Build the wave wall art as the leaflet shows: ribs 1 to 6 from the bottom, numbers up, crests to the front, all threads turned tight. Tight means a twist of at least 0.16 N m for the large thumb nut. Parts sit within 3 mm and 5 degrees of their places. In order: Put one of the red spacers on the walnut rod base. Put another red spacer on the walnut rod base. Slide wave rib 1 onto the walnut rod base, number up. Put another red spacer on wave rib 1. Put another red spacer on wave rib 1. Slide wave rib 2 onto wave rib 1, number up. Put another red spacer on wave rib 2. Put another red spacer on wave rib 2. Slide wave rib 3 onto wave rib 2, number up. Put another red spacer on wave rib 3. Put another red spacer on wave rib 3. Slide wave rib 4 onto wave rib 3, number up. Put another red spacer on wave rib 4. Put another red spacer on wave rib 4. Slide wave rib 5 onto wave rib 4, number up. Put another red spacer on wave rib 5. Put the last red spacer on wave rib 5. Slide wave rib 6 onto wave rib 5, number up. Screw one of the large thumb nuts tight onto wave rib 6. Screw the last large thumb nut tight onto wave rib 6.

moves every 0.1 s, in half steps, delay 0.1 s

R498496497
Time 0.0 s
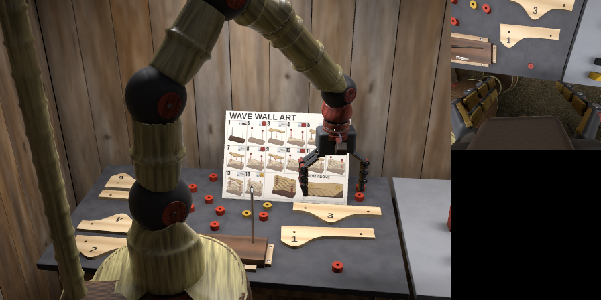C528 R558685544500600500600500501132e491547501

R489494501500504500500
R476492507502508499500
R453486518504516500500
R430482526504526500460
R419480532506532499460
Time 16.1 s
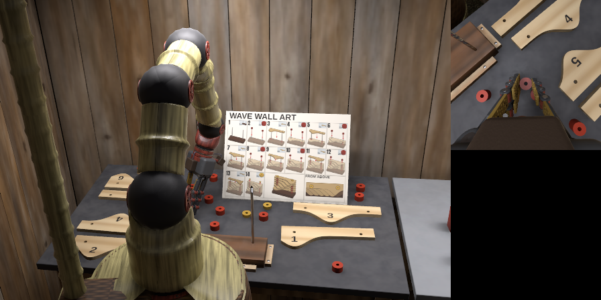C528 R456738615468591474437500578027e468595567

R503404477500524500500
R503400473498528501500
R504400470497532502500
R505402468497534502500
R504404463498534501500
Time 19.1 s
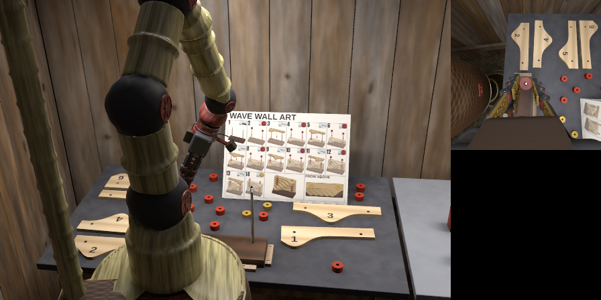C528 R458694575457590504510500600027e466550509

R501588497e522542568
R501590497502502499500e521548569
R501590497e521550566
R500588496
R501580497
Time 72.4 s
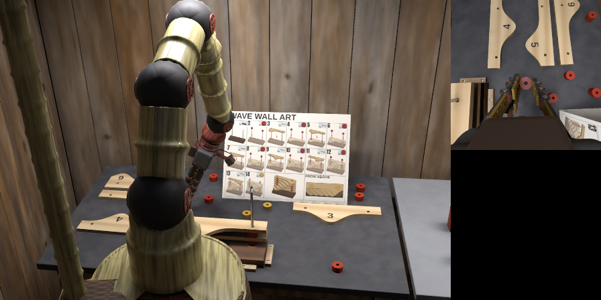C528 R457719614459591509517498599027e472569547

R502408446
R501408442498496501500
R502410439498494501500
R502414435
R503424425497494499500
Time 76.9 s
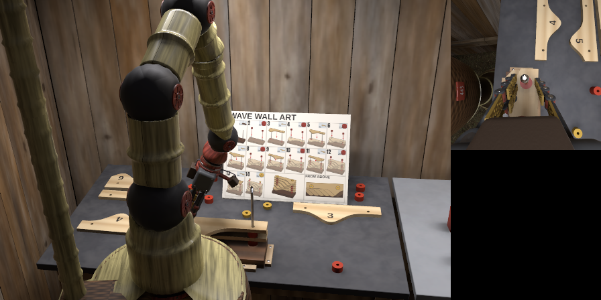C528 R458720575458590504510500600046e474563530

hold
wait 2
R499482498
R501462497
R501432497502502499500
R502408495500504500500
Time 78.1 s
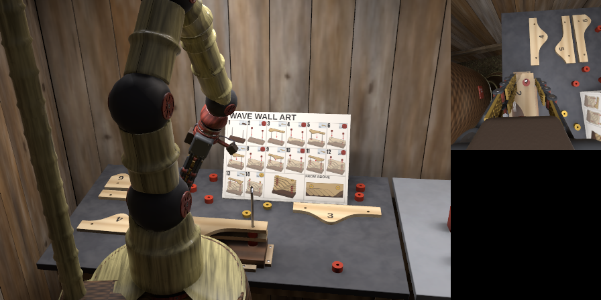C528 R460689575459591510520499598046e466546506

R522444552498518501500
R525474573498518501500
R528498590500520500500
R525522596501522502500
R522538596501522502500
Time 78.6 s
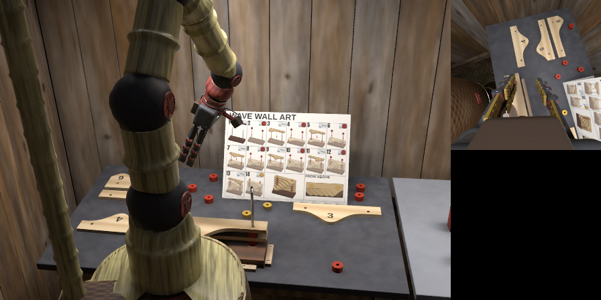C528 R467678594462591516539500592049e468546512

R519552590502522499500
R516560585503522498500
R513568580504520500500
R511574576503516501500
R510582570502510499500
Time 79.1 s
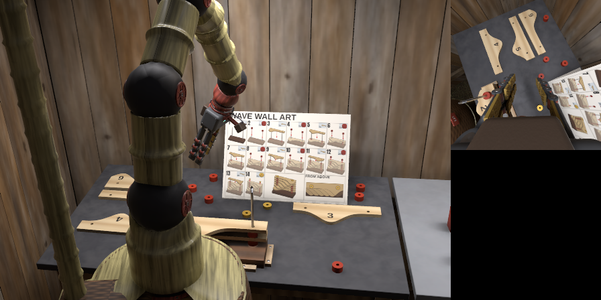C528 R471694618464591523555501583049e474558535

R508588562
R504594551
R502596540
R500594525
R499588514
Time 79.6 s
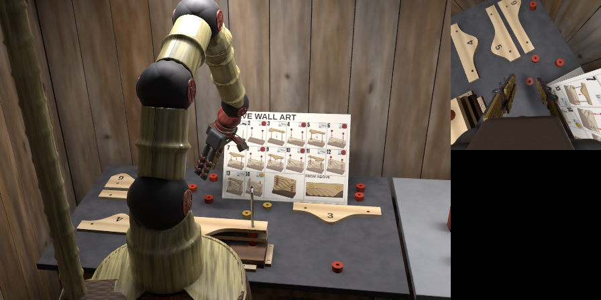C528 R473719634465591523557501582049e478577554

R498564505
R499540498
R500516496
hold
hold
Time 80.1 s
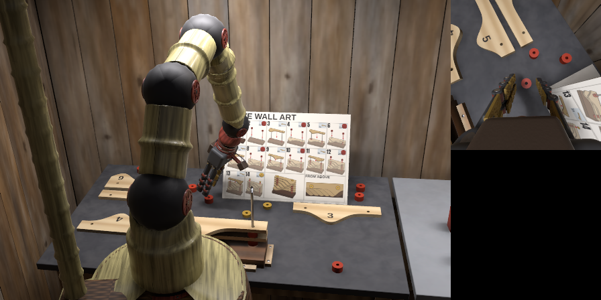C528 R473732635465591524558500582049e479585558

hold
hold
R497498499
R497498499
hold
hold
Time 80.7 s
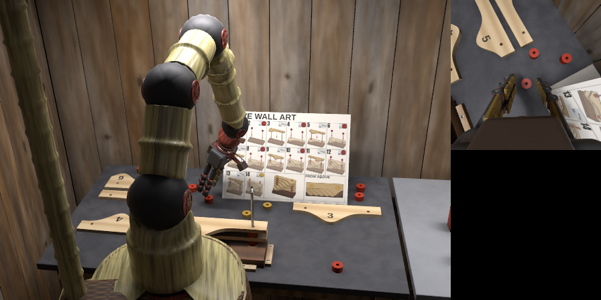C528 R473732635466591525558500582049e479585558

R499514498
R499532498
R501538497
R502532499503502501467
R501522497
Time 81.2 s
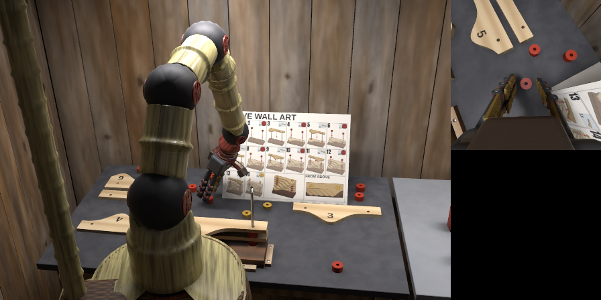C528 R473739636466591525558500582049e480589561

R499514494500500500500
R499502498
hold
hold
hold
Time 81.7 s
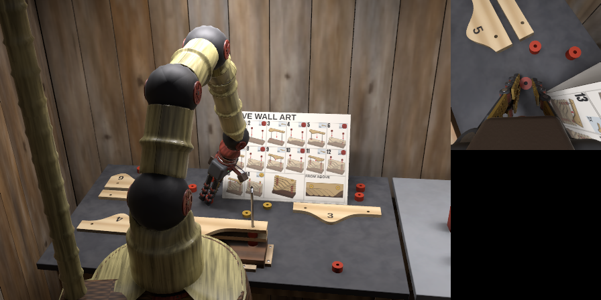C528 R473742635465590525558500581027e480592562

hold
hold
R501488497
R503478494
R509452479
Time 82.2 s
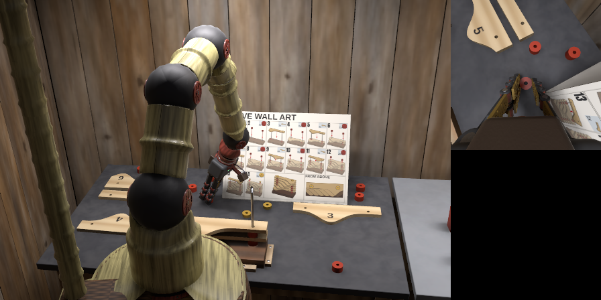C528 R473741635466590525558499581027e480591561

R515430462
R522416450
R525416442
R528416440498498501500
R527418439498496501500
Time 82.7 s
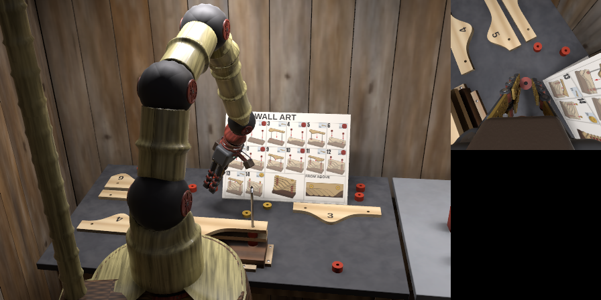C528 R478722624466590526558499581027e481577549

R529422438
R530424435497496499500
R532424431
R533426428
R534432426498496501500
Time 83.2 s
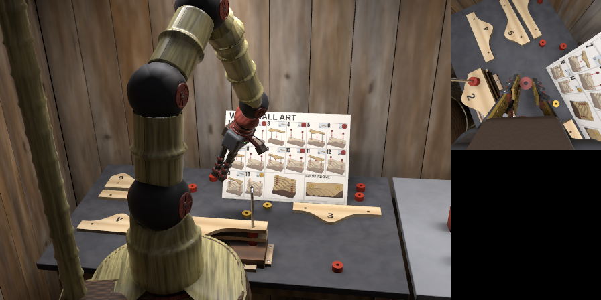C528 R488700604465590525557499582027e480558526

R535436425
R538442421
R540448417497498499500
R542458412
R544466411
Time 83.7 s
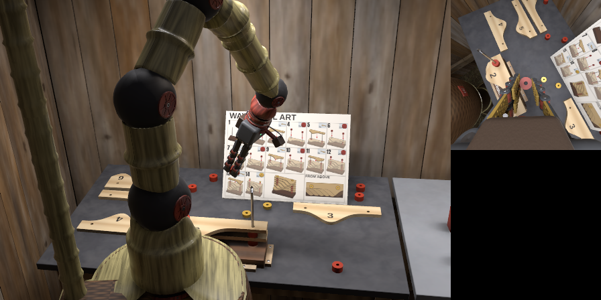C528 R498686583465590525555499583027e478549507

R542478416
R539486427
R528494447e508494486
R518498467e509496495
R506500483e506498499
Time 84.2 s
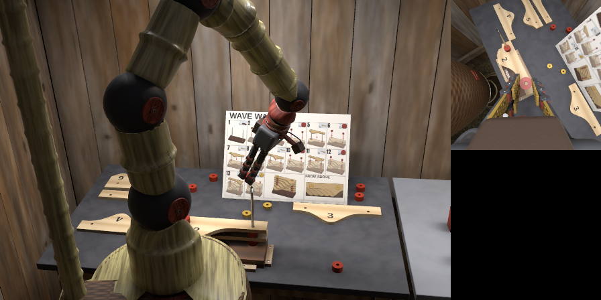C528 R507683567465590524555499583027e478546500

Re503502501
R498496497
hold
hold
hold
R499504498
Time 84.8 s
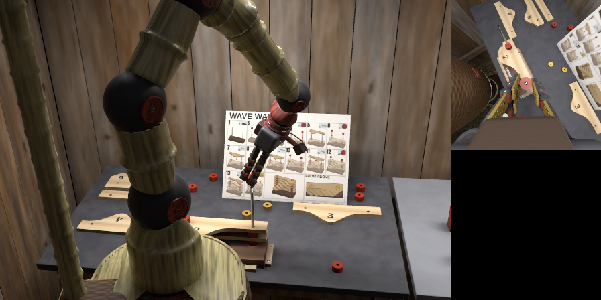C528 R507683566465591524555500584027e478546499

R499510498500498500500
R499512498
R499512498
R498512497
R498514497
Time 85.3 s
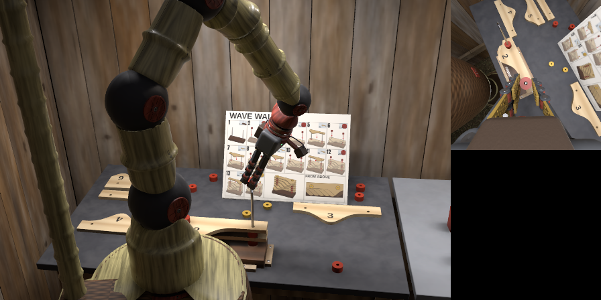C528 R508686566464591523554500584027e480547501

R498522497
R497532499
R499550498
R499568498
R499578498
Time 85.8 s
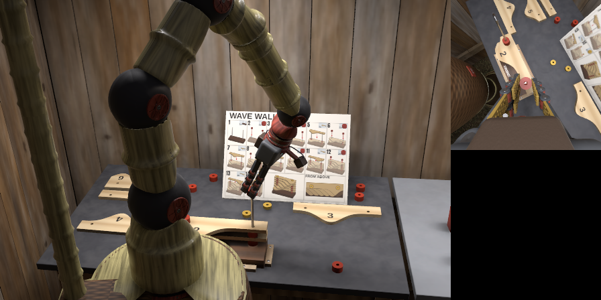C528 R507695566464591523554500584027e484551505

R498578497
R498572497
R498562497
R498548497
R498532497501502497519
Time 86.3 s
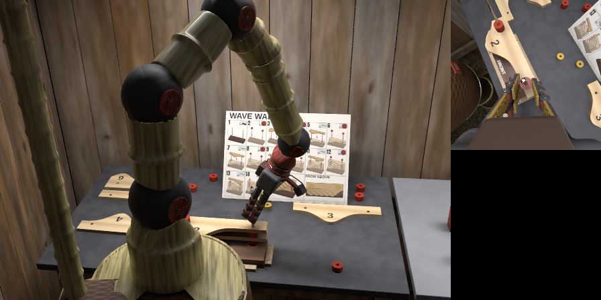C528 R508717566464590523554500584027e496564516

R496516498
hold
R499496498500500500500
hold
hold
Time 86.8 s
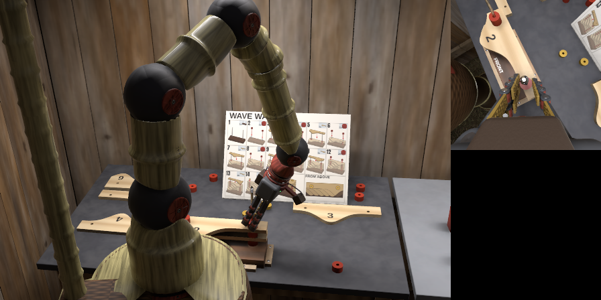C528 R507720566465591523555500584031e497565517

hold
hold
hold
hold
R498482497499498498500
R498464497
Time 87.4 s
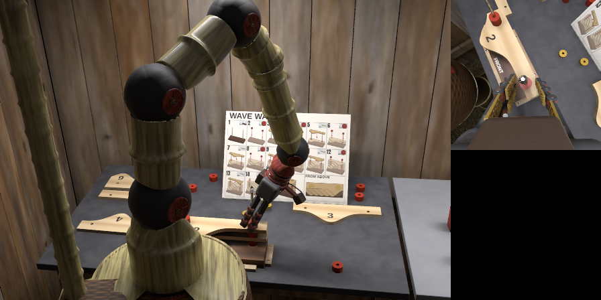C528 R508719566465591523554500584046e496564516

R499434498498496497500
R500410496496492493500
R504394495495490491500
R507390496495490491500
R518392499495490491500
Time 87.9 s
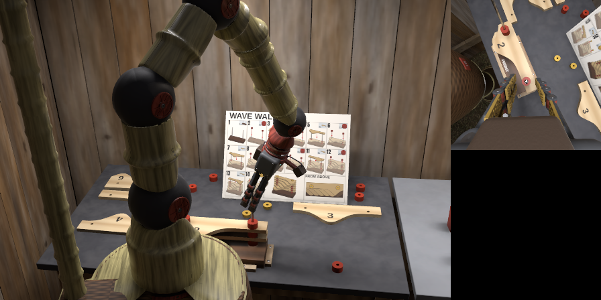C528 R509696565470594518549499587046e483550506

R530398504492488491500
R546416513492488491500
R559438524495488491540
R573468535495488491540
R585492544494488490540
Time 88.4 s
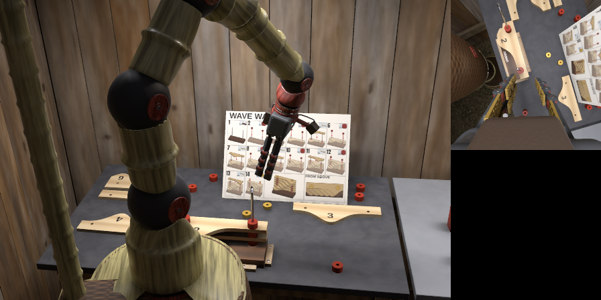C528 R520677569476596512540499592046e479545502

R589516551495488487540
R585532553495488487540
R577546551497486486540
R573554551498486485540
R567562549498488485540
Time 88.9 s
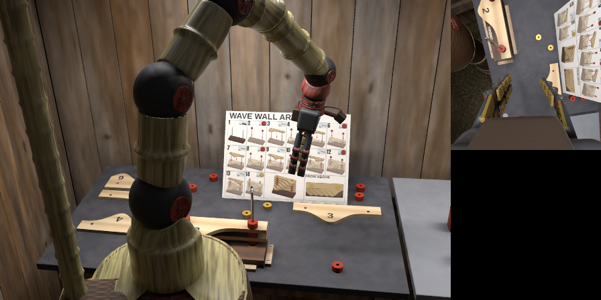C528 R545687584487599503527501596078e496557520

R563568550498490485500
R558574550499490487500
R554576547500490488500
R549582546500492488500
R544586544500494488500
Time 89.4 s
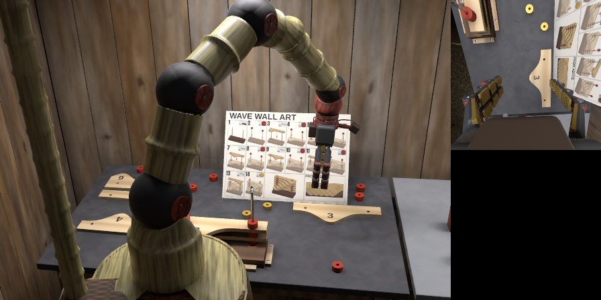C528 R560705596496600500519501598110e506570533

R537590541
R532590537
R524590530
R517582525
R508558514
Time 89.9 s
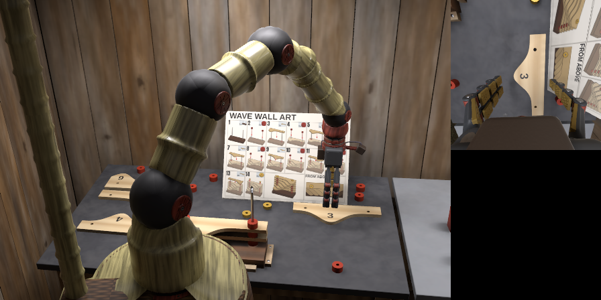C528 R570732607499600499517501599110e517594548

R500530504
R497508499
R496500498
R499498498
hold
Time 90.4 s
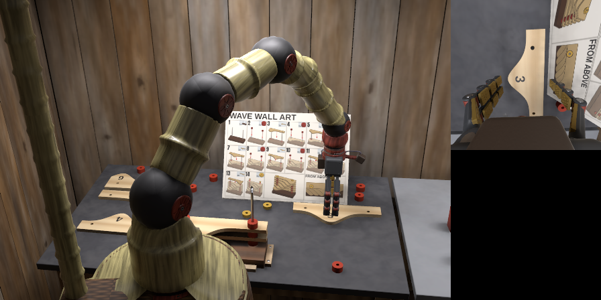C528 R570736608500600500517500599110e518597549

hold
R499496498502504499500
R502494499502510499500
R506492499500522500500
R511492499500530500500
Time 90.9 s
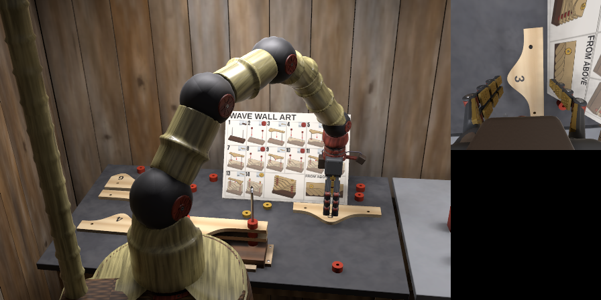C528 R571736609500600501523499597110e518597549

R511492499500534500500
R511492499500536500500
R509492500500536500500
R509492500500536500500
R509492500499538498500
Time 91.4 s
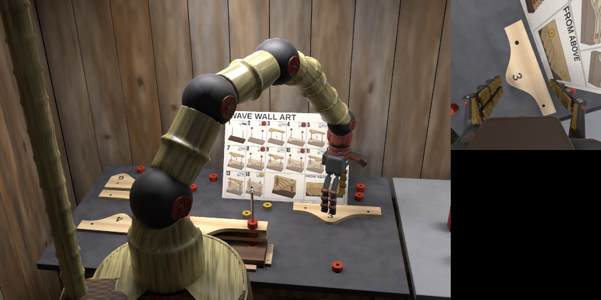C528 R575735609499600500556500583110e520598549

R509494500499538498500
R507494501500536500500
R506494499500536500500
R506494499500536500500
R506494499500536500460
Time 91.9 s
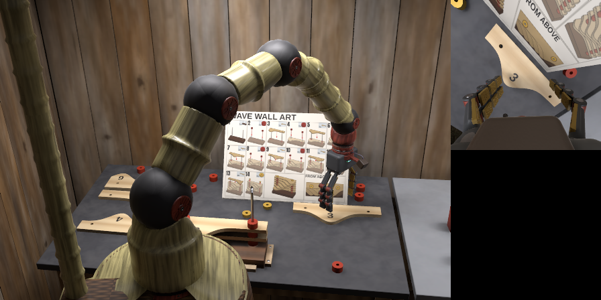C528 R577734609500600500579500561110e521599549

R507494501502536499460
R509494500502536499460
R508492498500536500500
R506494499500536500500
R507494501499536498500
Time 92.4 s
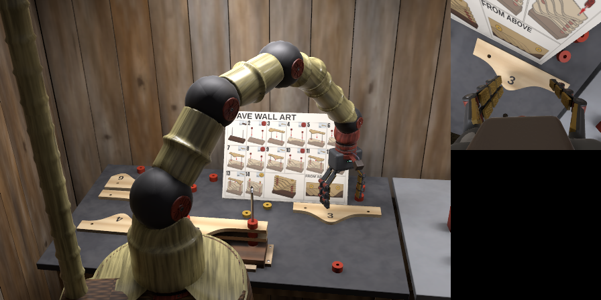C528 R580734609500600500595500530110e522600549

R506496499499538498500
R506496499500538500500
R505496497500536500460
R508494498500536500466
R506494499500536500500
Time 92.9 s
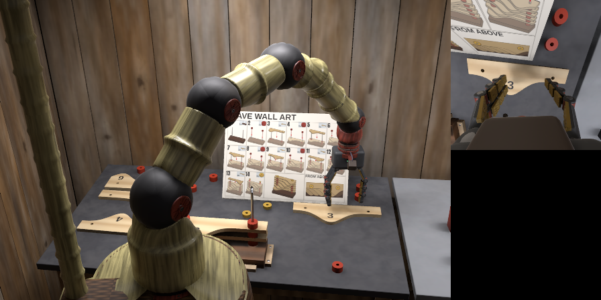C528 R582734610500600500600500492081e523601549

R506494499500536500500
R507496501500536500500
R507496501500536500500
R506496499500536500500
R506494499501536497500
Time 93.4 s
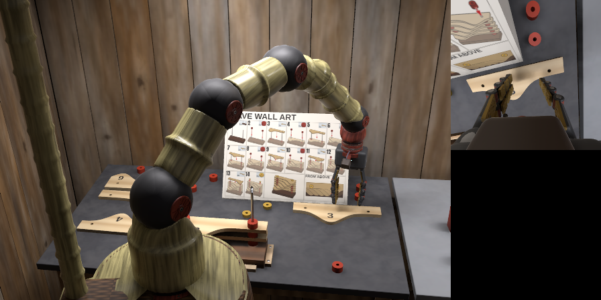C528 R584734610500600500592500461064e525602549

R506496499501538497500
R506496499500538500500
R506496499500536500500
R506496499500536500500
R506498499500536500500
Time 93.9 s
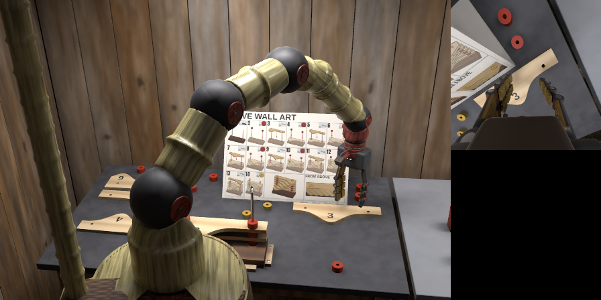C528 R587733610500600500573500432064e525603549

R506496499500536500500
R506496499500538500500
R509496500500538500500
R509496500500536500500
R509496500500536500500
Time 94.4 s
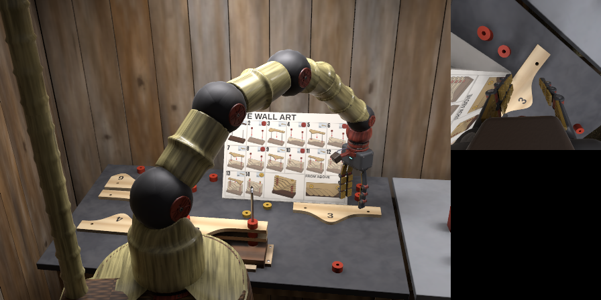C528 R590734611500600500542500409064e527606549

R508498498502536499500
R508498498501536497500
R508496498499538498500
R509496500500538500500
R512498500500536500500
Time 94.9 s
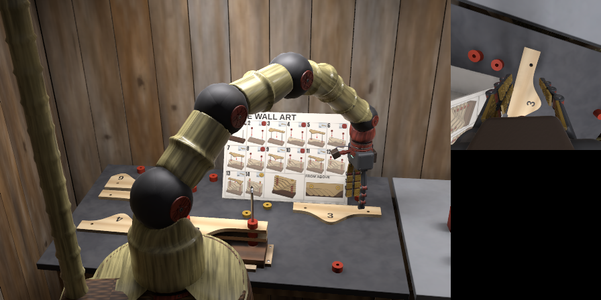C528 R592734611500600499511499401064e528607549

R511498499500534500500
R509498500500530500500
R506496499502522499500
R503496498502512499500
R499496498500506500500
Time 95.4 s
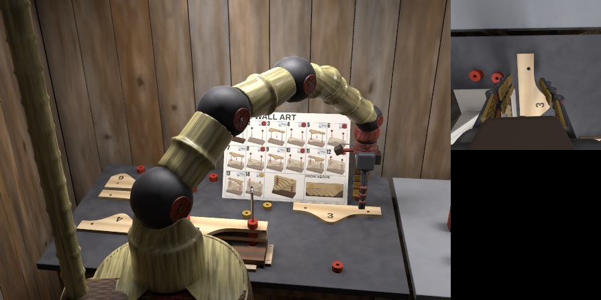C528 R595734611500600500484500401064e530609549

hold
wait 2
R498496497
hold
hold
R497494495
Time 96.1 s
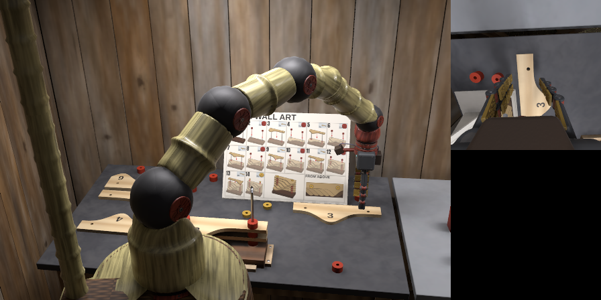C528 R595734611500600500483500401064e530610549

hold
hold
hold
R499512498
R499530498
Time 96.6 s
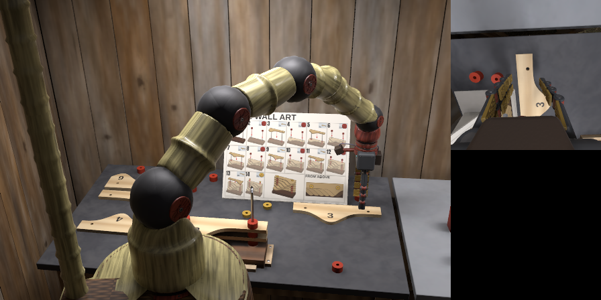C528 R595734611500600500483500401064e530609549

R498538497
R499530498502500499468
R497520499
R496512498
hold
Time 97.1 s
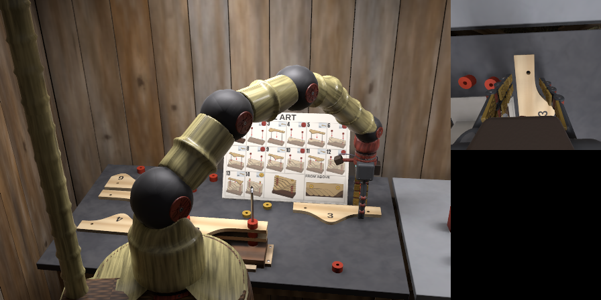C528 R595743611500600500483500401064e531615550

R498498497
R499496498
hold
hold
hold
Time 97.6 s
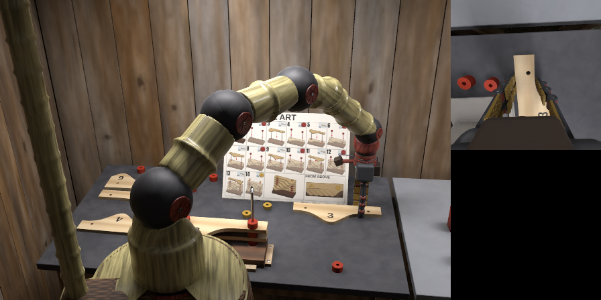C528 R595744611500600500483500401047e531616550

hold
R495490496
R490482494
R470458492
R450436485
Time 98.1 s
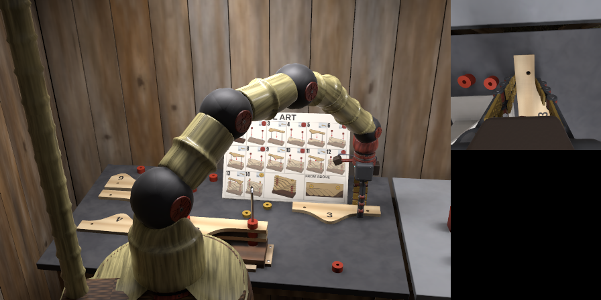C528 R594742610500600500483500401046e531614550

R433424478
R425424474
R423428474
R423430474
R422430473
